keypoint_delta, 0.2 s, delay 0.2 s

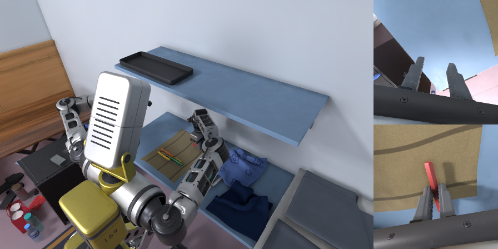R 50 842 854, 0 100 1, 64 -1 77, 12. L -294 777 959, 0 100 0, 7 0 -100, 40. Base. Camera 873, -2 63 78, 100 3 0

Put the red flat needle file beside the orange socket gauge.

R434476503508499506493499488 B500500500
